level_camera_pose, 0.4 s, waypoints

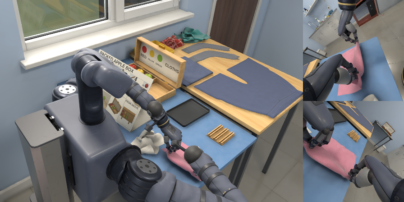R 272 999 841, 0 100 1, 67 0 75, 0, tips 14 37 125, 24 48 125, 7 50 125, -10 43 56, -22 42 51. L 160 1002 962, 0 100 0, -91 0 41, 0, tips 13 -40 125, 23 -48 125, 6 -51 125, -10 -43 56, -22 -42 51. Base. Camera 1061, 4 60 80, 100 -7 0
R568750460500600501567500575000t500500500i500500500m500500500r500500500l500500500 L540751491500600500409500541000t500500500i500500500m500500500r500500500l500500500 B500500500

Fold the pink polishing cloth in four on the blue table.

R561754454500600500567500575000t506536481i495483492m497483490r500499501l501499501 L533754485500600500409500541000t507462480i495516492m498518489
